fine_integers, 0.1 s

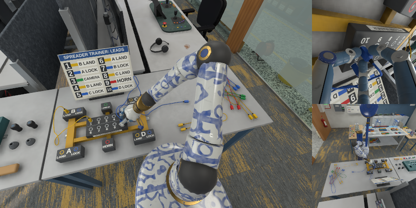R 434 227 872, 11 62 -77, 14 76 63, 18, tips 0 -14 145, 17 8 146, -17 8 146. Base. Camera 11 134 1584, 56 -13 -81, -23 -97 0
43395,22718,87174,2596,28941,10308,1818,0,-1409,14468,1671,762,14606,-1720,764,14603,0,0,0

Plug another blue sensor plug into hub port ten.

43387,22707,87149,2599,28943,10308,2242,0,-1869,14625,1702,964,14663,-1744,961,14659,-10,15,1
